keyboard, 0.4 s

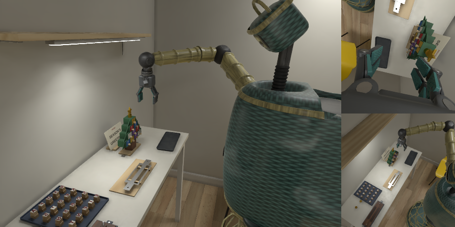R -120 382 1272, 2 99 10, -96 -1 29, 80. Base. Camera 722, 1 34 94, 100 -3 0

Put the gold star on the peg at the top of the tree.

> d15 r1 s4
